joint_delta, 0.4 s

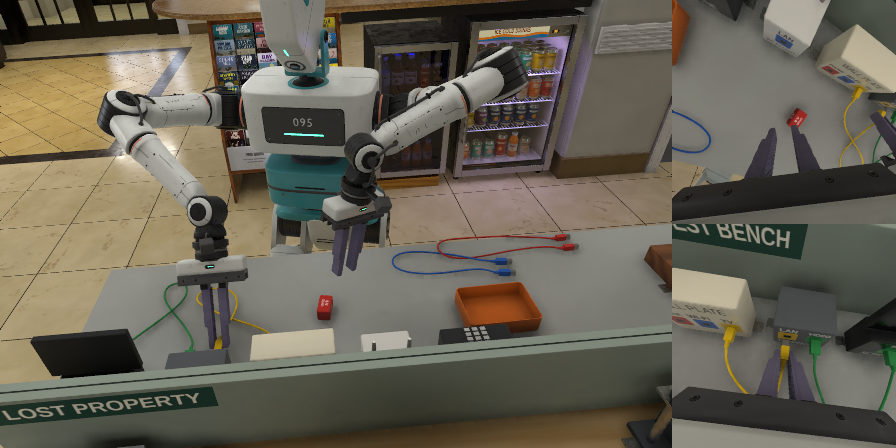R joints 112 22 -126 96 -107 43 69, 609 -75 43, 54 15 -83, 27 -96 0, 14. L joints 135 39 -130 116 116 -58 -71, 427 146 111, 12 -16 -98, 74 -64 19, 28. Torso joints 269. Base. Camera 1158 304 762, -79 -18 -59, -19 98 -5

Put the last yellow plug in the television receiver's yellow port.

R483479508447524497462486 L499500500498500500499500
